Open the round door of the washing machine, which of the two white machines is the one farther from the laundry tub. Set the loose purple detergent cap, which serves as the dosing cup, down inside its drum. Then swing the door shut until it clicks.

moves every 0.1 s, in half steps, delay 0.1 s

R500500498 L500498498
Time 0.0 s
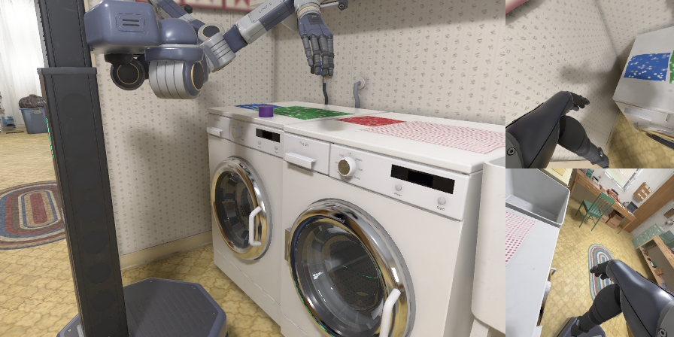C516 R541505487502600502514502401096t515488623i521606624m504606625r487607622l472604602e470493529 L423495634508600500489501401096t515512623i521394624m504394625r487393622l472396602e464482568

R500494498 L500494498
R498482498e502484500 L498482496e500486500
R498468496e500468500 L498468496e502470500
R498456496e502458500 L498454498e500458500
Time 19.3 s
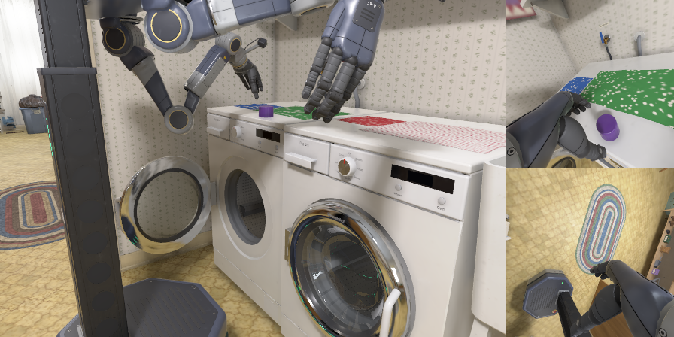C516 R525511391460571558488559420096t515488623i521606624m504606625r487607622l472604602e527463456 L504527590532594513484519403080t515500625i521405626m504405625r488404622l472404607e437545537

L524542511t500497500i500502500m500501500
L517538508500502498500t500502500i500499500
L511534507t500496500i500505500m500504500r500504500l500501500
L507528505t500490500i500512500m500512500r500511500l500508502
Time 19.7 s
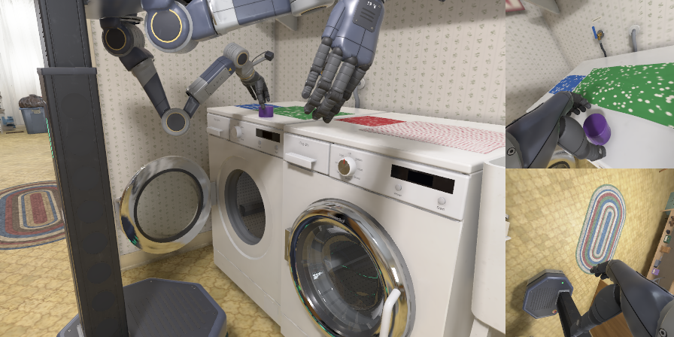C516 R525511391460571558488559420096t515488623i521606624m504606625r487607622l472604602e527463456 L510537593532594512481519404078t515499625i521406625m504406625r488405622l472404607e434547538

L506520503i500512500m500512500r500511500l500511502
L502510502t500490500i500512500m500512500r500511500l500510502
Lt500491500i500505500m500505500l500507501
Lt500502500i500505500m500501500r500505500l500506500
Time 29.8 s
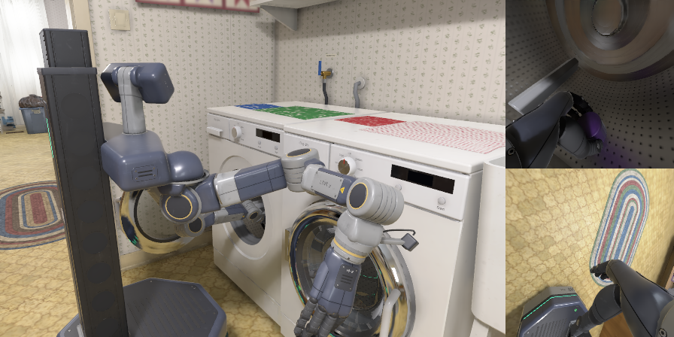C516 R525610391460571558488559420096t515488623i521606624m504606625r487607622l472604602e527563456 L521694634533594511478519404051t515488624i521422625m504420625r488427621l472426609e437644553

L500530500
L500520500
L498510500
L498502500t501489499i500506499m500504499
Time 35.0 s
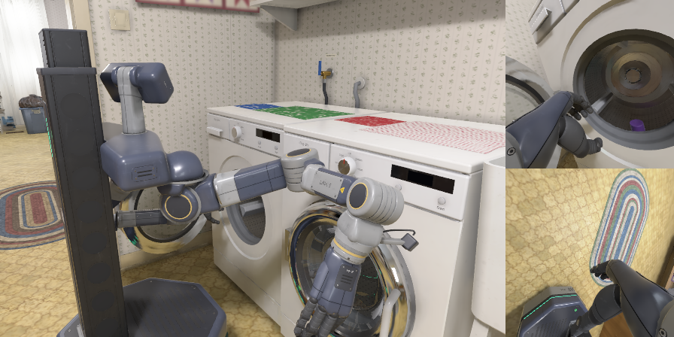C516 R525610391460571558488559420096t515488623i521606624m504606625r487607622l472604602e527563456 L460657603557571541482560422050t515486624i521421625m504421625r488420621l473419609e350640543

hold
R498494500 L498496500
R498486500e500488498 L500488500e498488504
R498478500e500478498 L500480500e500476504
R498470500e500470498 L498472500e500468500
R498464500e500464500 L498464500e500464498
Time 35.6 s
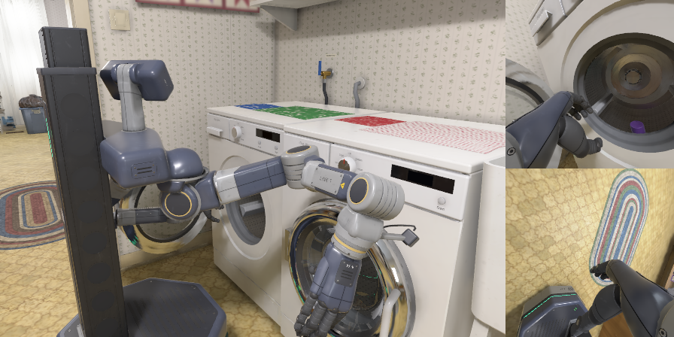C516 R525607391460571558488559420096t515488623i521606624m504606625r487607622l472604602e527560456 L460654603557571541482560422050t515486624i521421625m504421625r488420621l473419609e349637543

R500456500e500460498 L498456500e500460500
R500450500e500458498 L498450500e500460500
R498450500e500456498 L498450500e500462500
R496456500e500460498 L498458500e500462500
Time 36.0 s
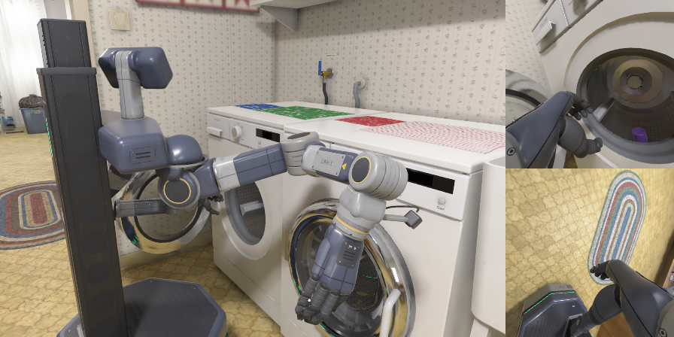C516 R525598391460571558488559420096t515488623i521606624m504606625r487607622l472604602e526551456 L460645603557571541482560422050t515486624i521421625m504421625r488420621l473419609e349629543

R498460500e500462498 L500462500e500462500
R498460500e500460498 L500460500e500460500
R498458500e500458500 L498458500e500460500
R498460500e500462500 L498462500e500460500
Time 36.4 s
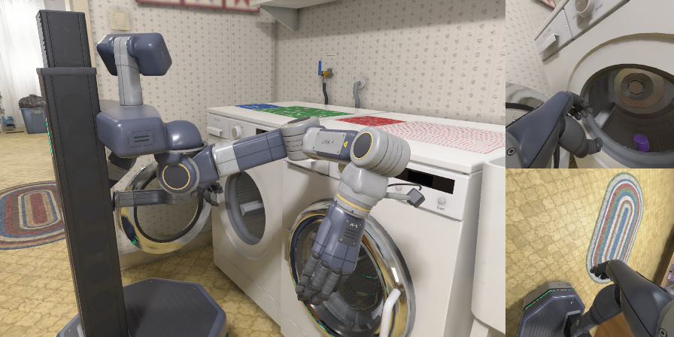C516 R525588391460571558488559420096t515488623i521606624m504606625r487607622l472604602e526542456 L460635603557571541482560422050t515486624i521421625m504421625r488420621l473419609e349620543

R498458500e500462500 L498460500e500460500
R498460500e500460500 L500460500e500460500
R498458500e500458500 L498460500e500460500
R498458500e500460500 L498460500e500460500
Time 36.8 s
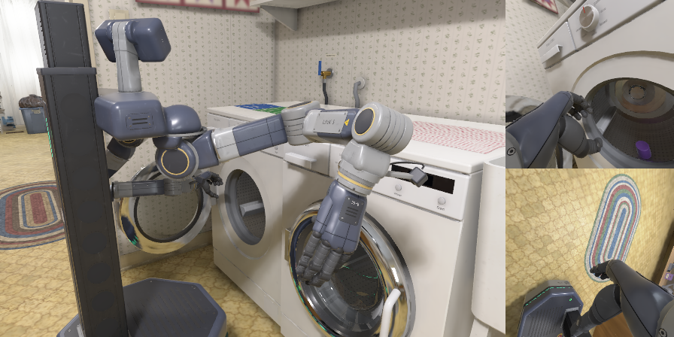C516 R525579391460571558488559420096t515488623i521606624m504606625r487607622l472604602e526533456 L460626603557571541482560422050t515486624i521421625m504421625r488420621l473419609e349611543

R498460500e500462500 L498462500e500460500
R498458500e500462500 L498460500e502460500
R498460500e500460500 L500460500e500460500
R498458500e500458500 L500458500e500460500
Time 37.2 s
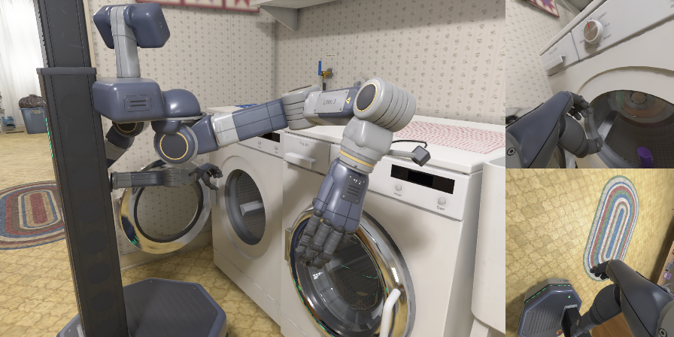C516 R525570391460571558488559420096t515488623i521606624m504606625r487607622l472604602e526524456 L460617603557571541482560422050t515486624i521421625m504421625r488420621l473419609e349602543

R498456500e500458500 L498456500e500460500
R498458500e500460500 L498460502e500460500
R498460500e500460500 L498462502e500460500
R498460500e500460500 L498460500e500460500
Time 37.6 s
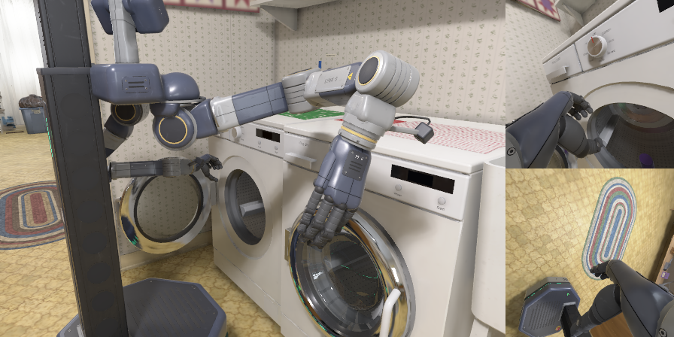C516 R525561391460571558488559420096t515488623i521606624m504606625r487607622l472604602e526515456 L460608603557571541482560422050t515486624i521421625m504421625r488420621l473419609e349593543

R498460500e500462500 L498460500e500460500
R498458500e500460500 L498458500e500460500
R498458500e500460500 L498458500e500460500
R498458500e500460500 L498460500e500460500
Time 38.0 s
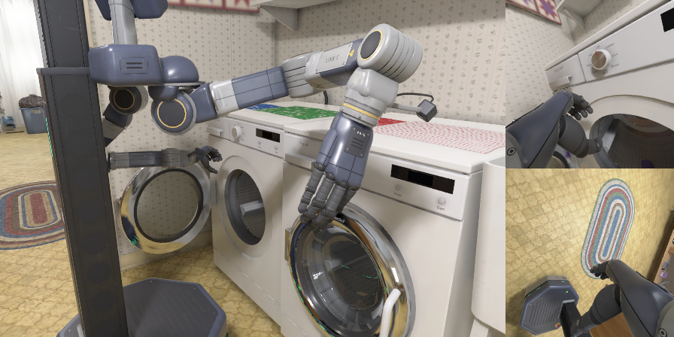C516 R525552391460571558488559420096t515488623i521606624m504606625r487607622l472604602e526506456 L460599603557571541482560422050t515486624i521421625m504421625r488420621l473419609e349584543

R498458500e500460500 L498460500e500460500
R498458500e500460500 L498460500e500460500
R496462500e500462500 L498462500e500460500
R496468500e500464502 L498468500e500460500
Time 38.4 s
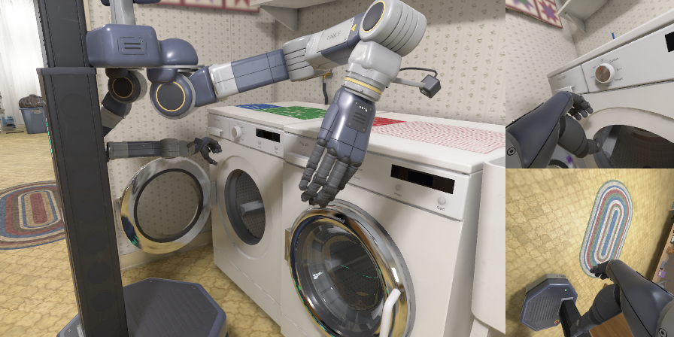C516 R525543391460571558488559420096t515488623i521606624m504606625r487607622l472604602e526497455 L460590603557571541482560422050t515486624i521421625m504421625r488420621l473419609e349575543

R498476502e502470502 L498476500e500466500
R498482502e500480500 L498486500e500478500
L500492500i500501500e500492500
R498496500
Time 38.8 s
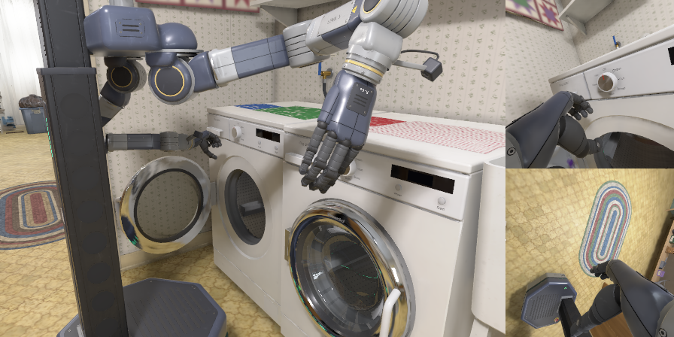C516 R525538391460571558488559420096t515488623i521606624m504606625r487607622l472604602e527491456 L460585603557571541482560422050t515486624i521421625m504421625r488420621l473419609e349568543

hold
hold
L485496522502500498500t500498500i500502500m500502500r500502500l500502500
L471494546503500496500t500489500i500511500m500511500r500511500l500510500
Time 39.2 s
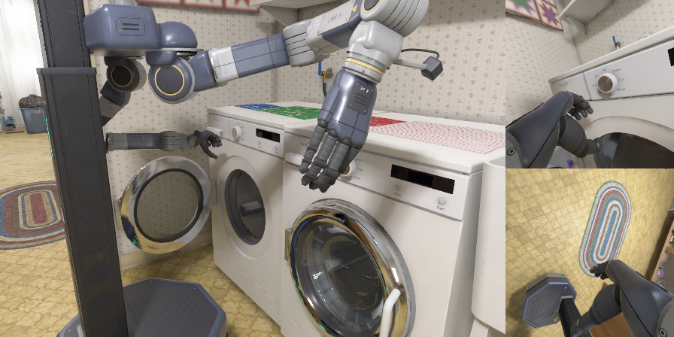C516 R525538391460571558488559420096t515488623i521606624m504606625r487607622l472604602e527490456 L460585604558571541482560422049t515486624i521421625m504421625r488420621l473419609e350568543

L461494561503502492500t500488500i500512500m500512500r500512500l500511500
L452492570503502490500t500489500i500512500m500512500r500512500l500511500
L443488575503502492500t500490500i500505500m500505500r500510500l500507500
L437486578503500492500t500498500i500505500m500505500r500504500l500505500
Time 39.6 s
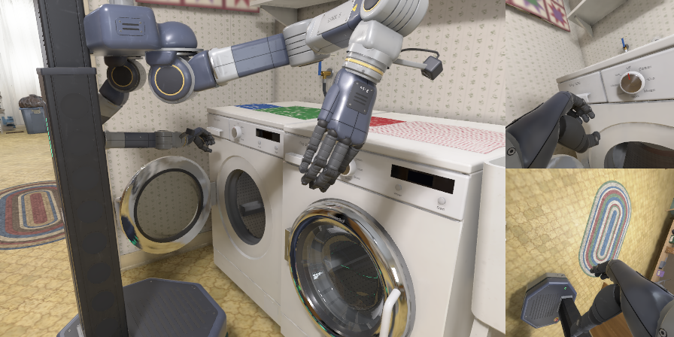C516 R525538391460571558488559420096t515488623i521606624m504606625r487607622l472604602e527490456 L451583618562566542485563424024t515473624i521435625m504434625r488433621l472431609e346565541

L430486575501502490500t500497500i500504500m500504500r500504500l500504500
L424486570497502490500t500500499i500501500m500501500
L419488564495502493500t500494498i500503499m500501499
L416492558493504493500t499500500i500501500m500501500
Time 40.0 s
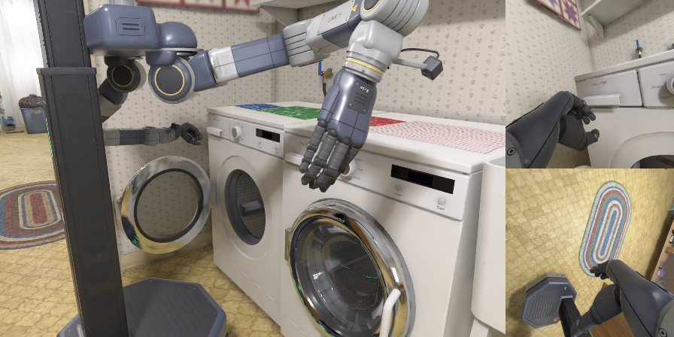C516 R525538392460571558488559420096t515488623i521606624m504606625r487607622l472604602e527490456 L436580635567562541487563424017t516469624i521438625m504438625r488439621l472436609e344563538

L411496551489504493500t500496499i500504499m500502499e484484504
L406502542487506495500t501492498i500505498m500503499e477476511
L403510530485508496500t500500501i500499500m499500500e479478507
L404520520482508498500t500501501i500499501e479478507
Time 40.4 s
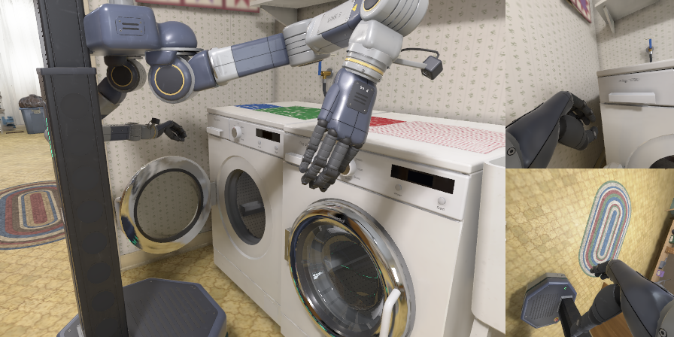C516 R525538392460571558488559420096t515488623i521606624m504606625r487607622l472604602e527490456 L416580645571563532486557419006t516463622i521443624m504440624r488439621l472436609e341559539

L408532505480510498500t500497499i500502500m500501500e481478506
L414542492480512498500t500499500i500499500m501500500e490488501
L429550480480510500500t499503501e502500496
L446552472482510502500i500497501m500499501
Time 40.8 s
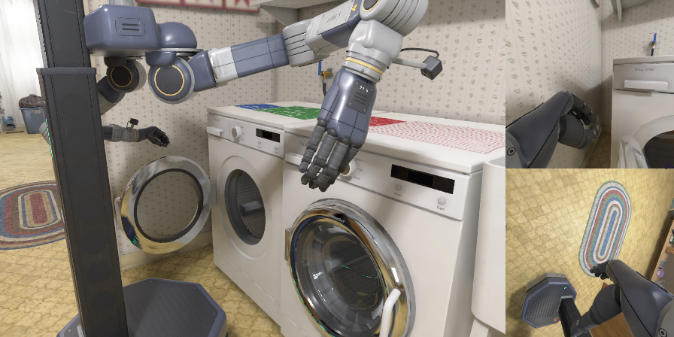C516 R525537392460571558488559420096t515488623i521606624m504606625r487607622l472604602e527491456 L397588645574566516480544412008t516463623i521442624m504440625r488439621l472436609e337555540

L462550466486510502500
L474544465488508501500
L487534463492504501500
L498524464494504503500
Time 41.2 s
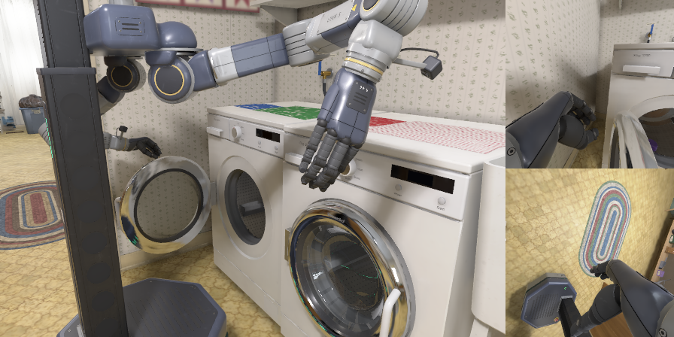C516 R525538392460571558488559420096t515488623i521606624m504606625r487607622l472604602e527490456 L389598637574567505474535410013t515467624i521440625m504439626r488439621l472436609e338556538

L501512478
hold
hold
hold
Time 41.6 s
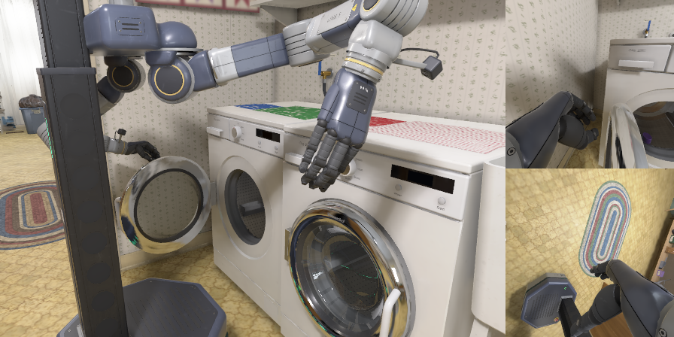C516 R525538392460571558488559420096t515488623i521606624m504606625r487607622l472604602e527490456 L389601633573568503473533410013t515467624i521440625m504439626r488439621l472436609e338556535

L504498485502502500500
L512500468504504502500
L519500459506506501500e508500465
L523500455508506501500e510500463
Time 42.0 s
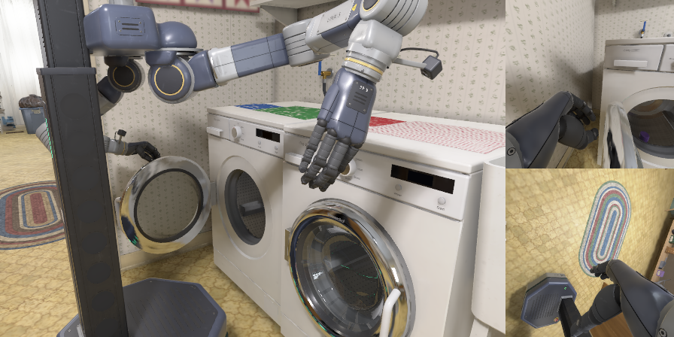C516 R525538392460571558488559420096t515488623i521606624m504606625r487607622l472604602e527490456 L391601628573569503471534411013t515467624i521440625m504439626r488439621l472436609e339556532

L528500448506508501500
L537502443506510499500t502503501
L545500442506510499500t503504501
L549500442506510499500e517498460
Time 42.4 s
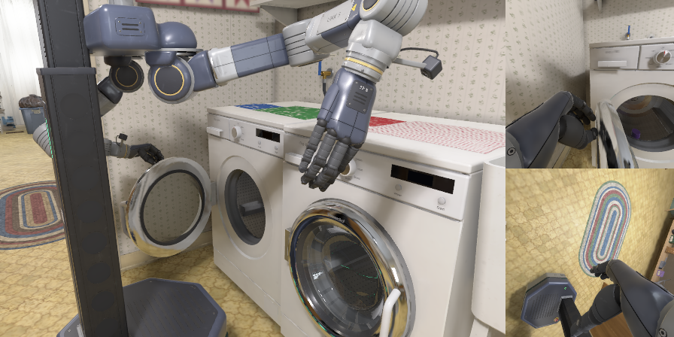C516 R525538392460571558488559420096t515488623i521606624m504606625r487607622l472604602e527490456 L398601617573569502466539415012t514467624i521440625m504439626r488439621l472436609e342557523

L552500445506508497500e516496464
L554502449504508498500e516498468
L559502453503508496500t500499500e517500474
L561500456503508496500
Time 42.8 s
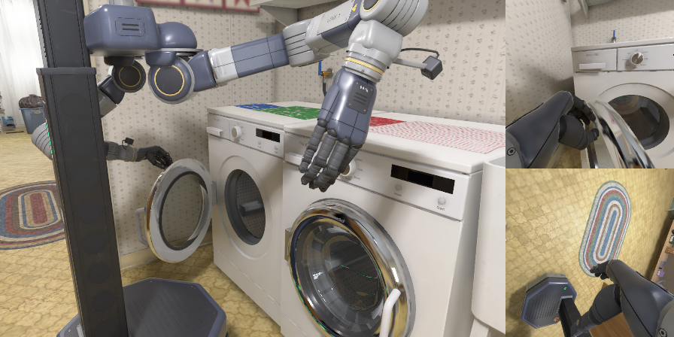C516 R525538391460571558488559420096t515488623i521606624m504606625r487607622l472604602e527490456 L411601605573568501461543419014t515468624i521439625m504439626r488439621l472436609e347556514

L564500464503508496500
L567500468502508496500
L569500471502506496500
L572500477503506496500i500499500e509512505
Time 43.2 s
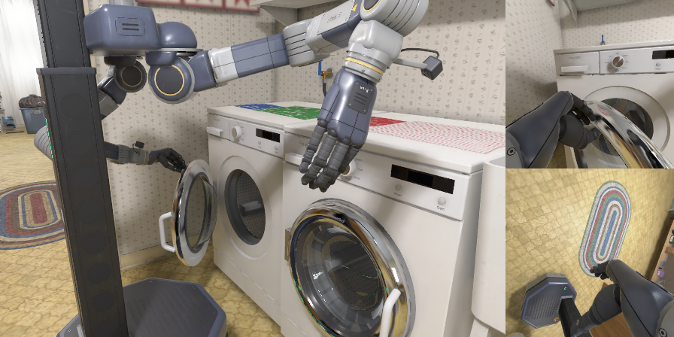C516 R525538391460571558488559420096t515488623i521606624m504606625r487607622l472604602e527490456 L426601596576565498458546422013t515467624i521440625m504439626r488439621l472436609e350557510

L573502483504506498500e508516513
L573502489504504498500e512520517
L570500494506502497500e514524518
L566500498506502497500
